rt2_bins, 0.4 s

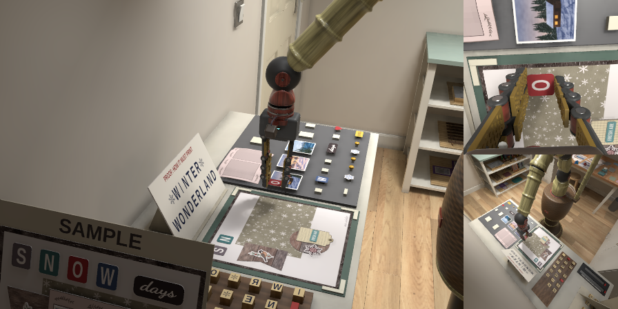R 625 99 71, -1 -1 -100, -100 1 1, 33. Base. Camera 415 1258 729, 24 -86 -45, -96 -29 4

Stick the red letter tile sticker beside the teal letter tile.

0 157 196 126 128 128 128 198 128 128 128
